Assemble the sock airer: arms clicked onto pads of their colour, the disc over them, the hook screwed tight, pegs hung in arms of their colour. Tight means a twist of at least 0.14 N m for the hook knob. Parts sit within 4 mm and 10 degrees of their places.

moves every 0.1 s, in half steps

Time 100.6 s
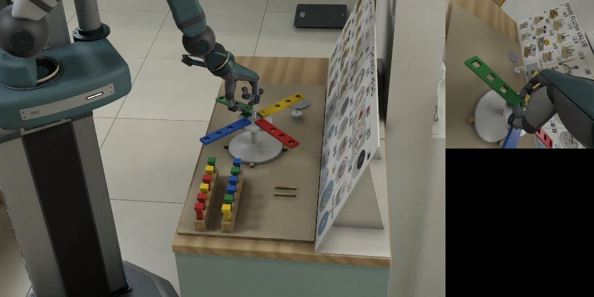C536 R502740618508596475582508557010t518529607i518563608m507545562e445604604

hold
hold
R499506502499498506500
R501512503496498510500
R502514501498498508500
R501510498
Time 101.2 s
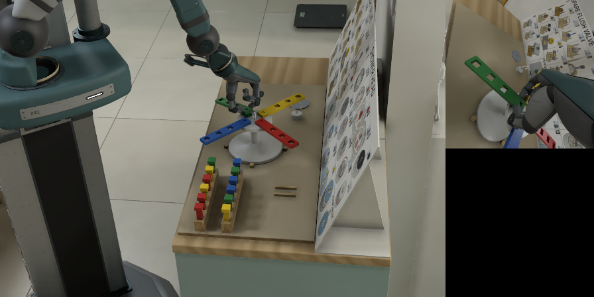C536 R502741618503596473581513558010t518529607i518563608m507545562e446605604

R498506499t499507496
R500504500t499506497i501493498
Rt499507496i501492497
Rt500509496i502490496
Rt500511494i502488494
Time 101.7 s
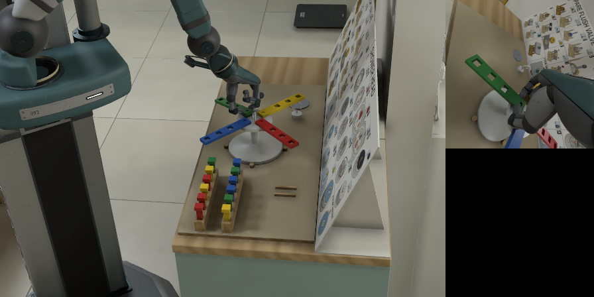C536 R502742618503596473581513558010t517529607i518563608m507545562e446605604

Rt501512494i503487494
R500502500t501514493i503486493
R500504500499498497500
hold
hold
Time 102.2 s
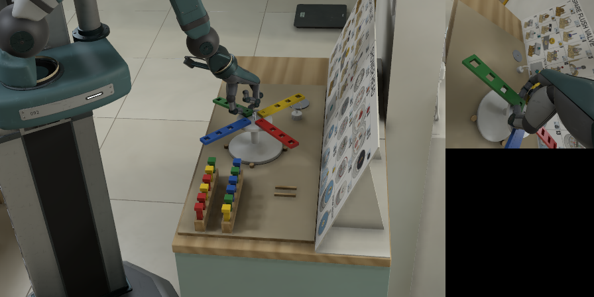C536 R502742618505596473580512558010t517529607i519563608m507545562e446606604

R500504500500500500500
R500504500500502500500
R501504498502504501500
R499504497503504499500
R498504499503504499500
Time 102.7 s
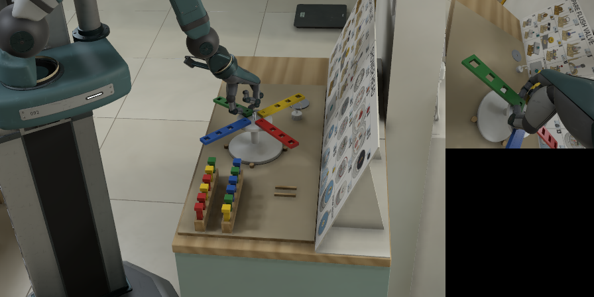C536 R502742618504597474582511557010t517529607i519563608m507545562e446606604

hold
hold
R501504498502502501500
R501504498502504501500
R499504497502504501500
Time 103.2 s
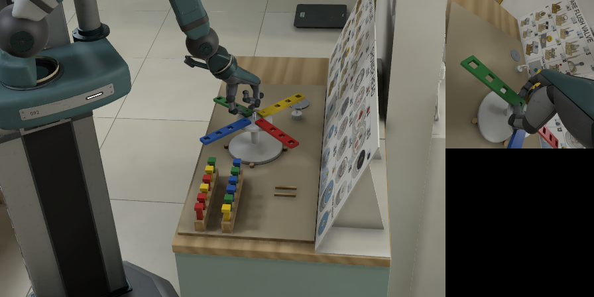C536 R502742618503597476583511555010t517529607i519563608m507545562e446606604

R499504497502504501500
hold
R499504497502504501500
hold
R499504497502504501500
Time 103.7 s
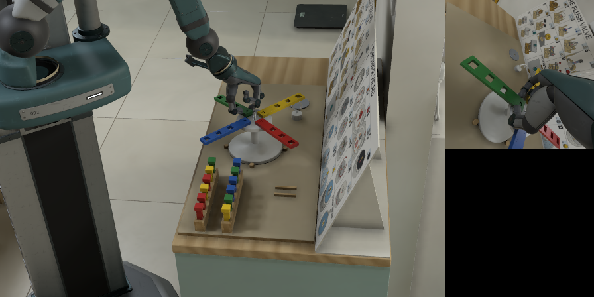C536 R502742618502597477585510552010t517529607i519563608m507545562e446606604

hold
hold
R498506499
R498508499
hold
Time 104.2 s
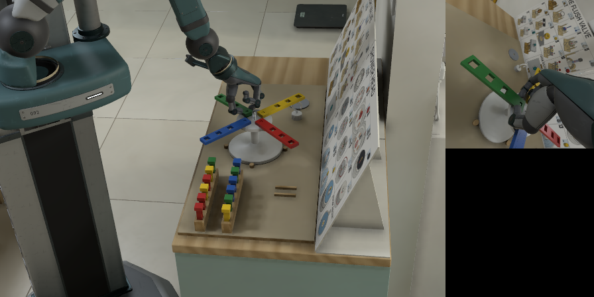C536 R502742618502598478585510551010t517529607i519564608m507545562e447606604

R499510497
Rt503514493
R499512497
hold
hold
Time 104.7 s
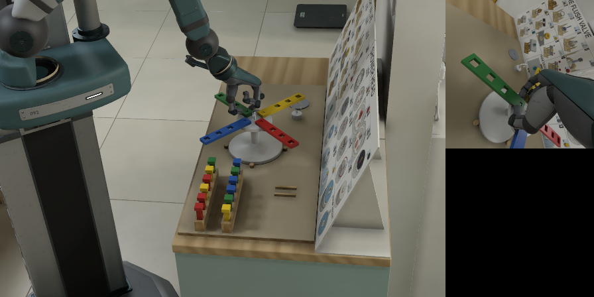C536 R502743618502598478585510551010t517529607i519564608m507545562e447606604

R498506499
R499502497
R499500497
R498498499
hold
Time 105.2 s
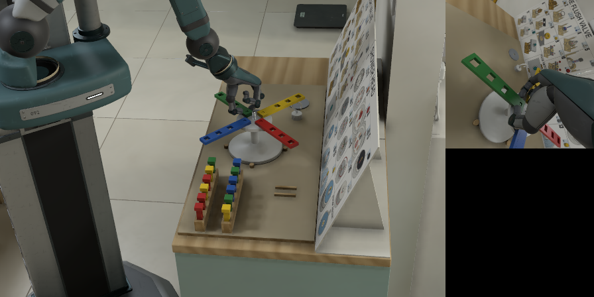C536 R502742618501598478585510551010t517529607i519563609m507545562e446606604

R499498497
hold
hold
Rt502507497i500493497
Rt499500500i500499500
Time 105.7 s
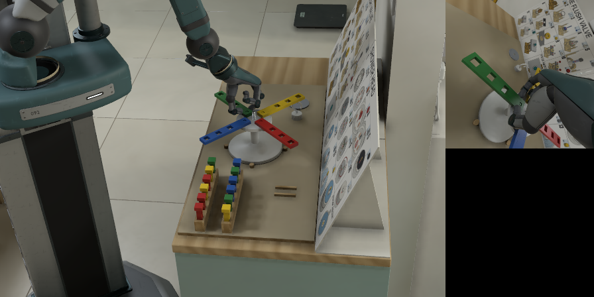C536 R502742618501598478585511551010t517529607i519563609m507545562e446606604

Rt500498500i500502500
Rt499495500i500504500
Rt499490501i499512499m500499503
Rt498488503i497518503m500499507
Rt499490503i497513503m500499509
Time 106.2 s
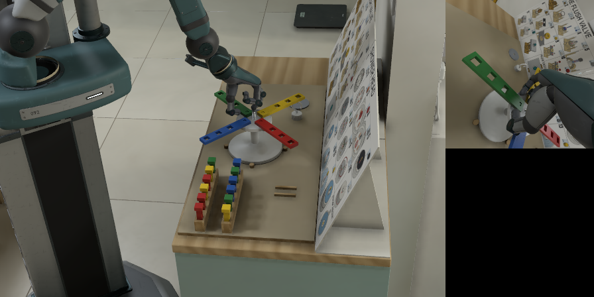C536 R502742618501597478585511551024t515520608i518574609m507544565e446605604

R500500500t500492503m500499507
Ri498506503m500500505
Rt500498501
Ri498506502
Ri499506502
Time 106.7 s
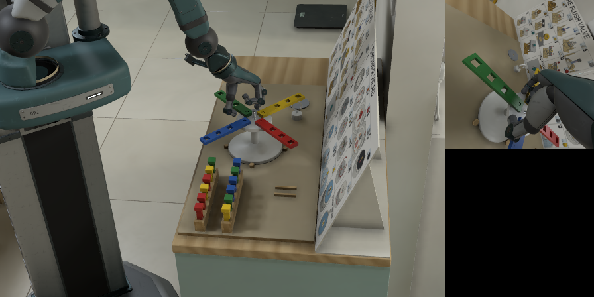C536 R501741618502598478585510551035t515512611i515580611m507544574e446605604

R501496498i499506502
R501480498i499505502
R504470500i500501501m500500501
R507470507i501497499
R520484524501498498500
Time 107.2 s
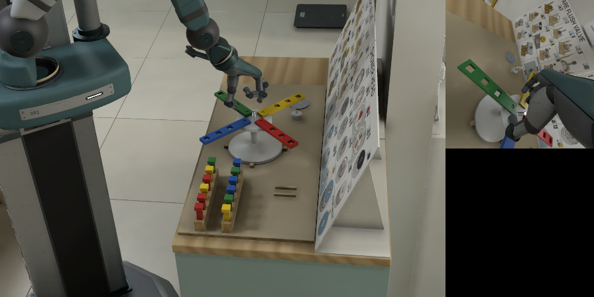C536 R503736620502598478585510552036t515512611i515583613m507544574e443602603

R541500548504496498500
R558516570505496499500
R568528584505496499500i500499500
R574534590505494499500
R576536594507496497500
